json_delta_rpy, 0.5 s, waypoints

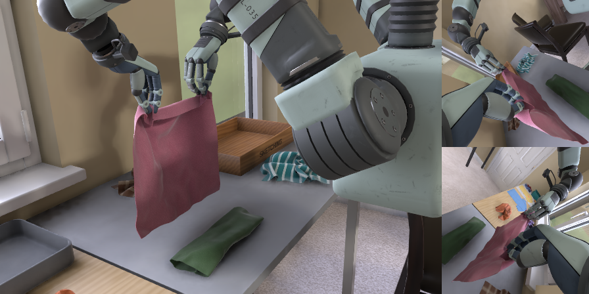R 475 -43 1042, 2 4 -100, 3 100 4, 0, tips 13 40 101, 18 47 104, 3 49 104, -10 44 102. L 471 139 1041, -1 -5 -100, -4 100 -5, 0, tips 14 -39 102, 18 -49 105, 3 -48 104, -11 -45 102. Base. Camera -79 681 1223, 55 -77 -33, -82 -57 -4

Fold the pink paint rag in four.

{"right": {"position": {"x": -17.2, "y": -5.1, "z": -3.7}, "rotation": {"roll": 0.0, "pitch": 0.1, "yaw": 0.4}, "thumb": {"thumb_x": 2.3, "thumb_y": 11.6, "thumb_z": -5.8}, "index": {"index_x": -1.1, "index_y": -9.6, "index_z": -4.0}, "middle": {"middle_x": 0.8, "middle_y": -4.2, "middle_z": -1.9}, "ring": {"ring_x": 0.0, "ring_y": -0.1, "ring_z": 0.0}}, "left": {"position": {"x": -18.1, "y": 3.7, "z": -3.6}, "rotation": {"roll": 0.0, "pitch": 0.0, "yaw": -0.3}, "thumb": {"thumb_x": 1.0, "thumb_y": -13.5, "thumb_z": -6.6}, "index": {"index_x": -1.4, "index_y": 10.6, "index_z": -4.3}, "middle": {"middle_x": 0.3, "middle_y": 4.3, "middle_z": -2.0}, "ring": {"ring_x": 0.0, "ring_y": 0.1, "ring_z": 0.0}}}
